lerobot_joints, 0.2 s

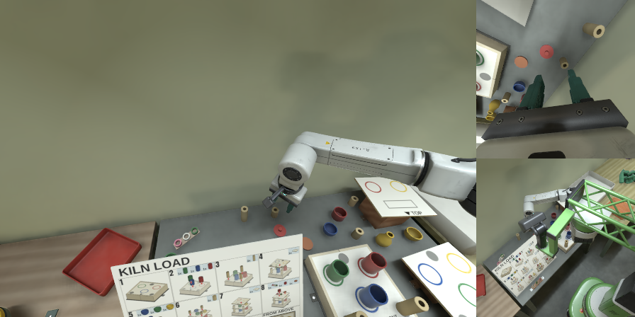R joints 60 76 -101 96 -114 78 -82, 805 -85 965, 14 -8 -99, 83 55 7, 46. Torso joints 554. Base. Camera 522 169 1483, 71 -23 -67, -31 -95 0
{"j1.pos": 59.7, "j2.pos": 76.1, "j3.pos": -101.3, "j4.pos": 96.5, "j5.pos": -114.3, "j6.pos": 77.7, "j7.pos": -81.8, "grip.pos": 49, "t1.pos": 554.2, "forward.pos": 0.0, "left.pos": 0.0, "turn_left.pos": 0.0}

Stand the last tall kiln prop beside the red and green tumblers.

{"j1.pos": 51.6, "j2.pos": 75.2, "j3.pos": -102.5, "j4.pos": 91.1, "j5.pos": -121.4, "j6.pos": 75.9, "j7.pos": -81.4, "grip.pos": 49, "t1.pos": 552.4, "forward.pos": 0.0, "left.pos": 0.0, "turn_left.pos": 0.0}
